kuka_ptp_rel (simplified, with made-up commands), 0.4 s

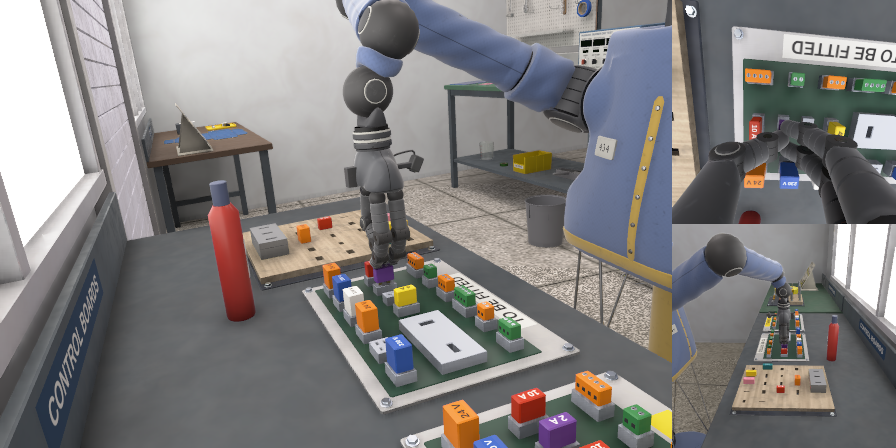R joints 122 16 -108 106 -70 26 87, 686 66 1016, 1 4 -100, -7 100 4, 0, tips 0 -5 175, 15 5 177, -15 5 177. Torso joints 577. Base. Camera 932 838 1330, -21 -93 -30, -96 25 -11

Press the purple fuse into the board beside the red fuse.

PTP_REL {A1 -0.76, A2 0.02, A3 -0.22, A4 0.28, A5 0.29, A6 -0.88, A7 0.20}
GRIP(0.6)
SET_thumb({thumb_x 0.0, thumb_y 12.8, thumb_z -8.2})
SET_index({index_x 0.0, index_y -10.1, index_z -5.4})
SET_middle({middle_x 0.0, middle_y -10.5, middle_z -6.2})
